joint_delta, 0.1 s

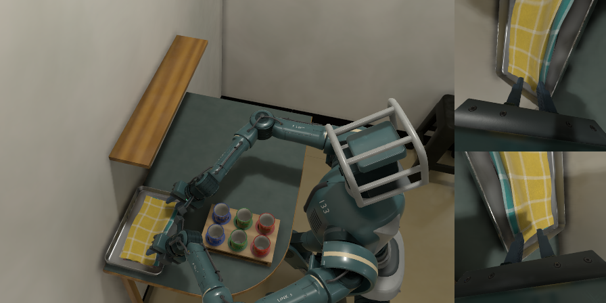R joints 87 9 -95 78 51 -73 -13, 609 16 811, 62 0 -79, 79 1 62, 28. L joints 101 44 -113 99 58 -54 -20, 604 218 814, 62 0 -78, -78 -1 -62, 28. Torso joints 250. Base. Camera 259 713 2064, 14 -61 -78, -97 -25 2

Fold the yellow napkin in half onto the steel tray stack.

R512507508527507479508500 L515514505526507483500500 B500500500
